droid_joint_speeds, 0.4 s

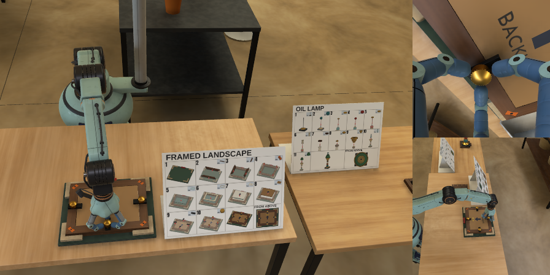R joints -5 53 52 -1 67 -115, 649 60 44, 0 0 -100, -50 87 0, 29, tips 0 -22 133, 20 11 133, -20 11 132. Torso joints 266. Base. Camera 1521 153 1221, -72 18 -67, 16 98 8

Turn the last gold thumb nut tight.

[0.00, 0.00, 0.00, -0.01, 0.00, -1.78, 0.86, 0.000, 0.012, 0.000, -0.011, -0.005, 0.000, 0.009, -0.006, -0.001, 0.000, 0.000, 0.000, 0.000]
